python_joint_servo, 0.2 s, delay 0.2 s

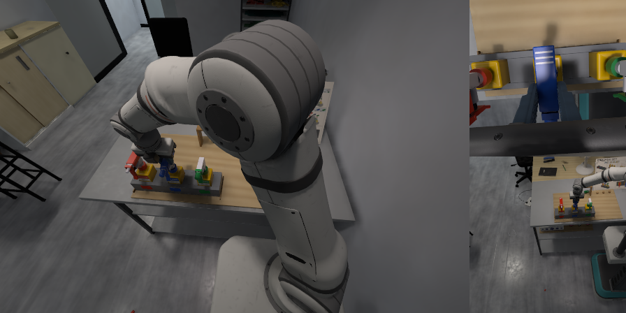R joints -60 21 106 -14 48 68, 355 436 986, 22 1 -98, 2 -100 0, 24. Torso joints 463. Base. Camera 0 158 1488, 62 7 -78, 11 -99 0
arm.servo_j([-1.055, 0.365, 1.842, -0.253, 0.833, 1.192])
arm.gripper.move(0.024)
torso.move(0.463)
base.move(0.000, 0.000, 0.000)

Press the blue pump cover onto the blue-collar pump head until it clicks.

arm.servo_j([-1.056, 0.362, 1.840, -0.251, 0.839, 1.190])
arm.gripper.move(0.035)
